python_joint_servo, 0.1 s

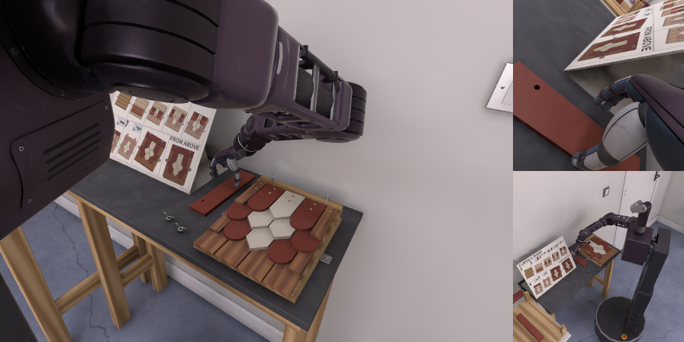R joints 63 38 -93 76 99 -35 -42, 519 -101 46, -1 0 -100, 39 92 0, 63, tips 12 1 104, 20 77 105, 5 76 105, -8 34 55, -18 32 50. Torso joints 768. Base. Camera -153 -272 475, 86 11 -50, 16 -98 6
arm.servo_j([1.098, 0.670, -1.630, 1.334, 1.734, -0.602, -0.738])
arm.gripper.move(0.063)
arm.move_thumb(0.012, 0.001, 0.104)
arm.move_index(0.020, 0.077, 0.105)
arm.move_middle(0.005, 0.076, 0.105)
arm.move_ring(-0.008, 0.034, 0.055)
arm.move_little(-0.018, 0.032, 0.050)
torso.move(0.768)
base.move(0.000, 0.000, 0.000)

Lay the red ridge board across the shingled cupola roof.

arm.servo_j([1.091, 0.667, -1.627, 1.325, 1.735, -0.598, -0.748])
arm.move_middle(0.005, 0.077, 0.105)
arm.move_ring(-0.008, 0.034, 0.056)
arm.move_little(-0.017, 0.032, 0.049)
